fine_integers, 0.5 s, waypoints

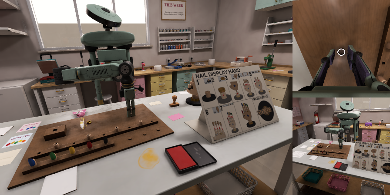R 583 14 44, -4 -1 -100, 100 -2 -4, 37. Base. Camera 1282 -126 378, -89 31 -34, 34 94 -6
58341,1353,4385,-22224,-21887,462,3661,0,0,0

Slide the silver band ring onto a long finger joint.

58330,1343,3643,-22229,-21884,451,0,-2,-2,0
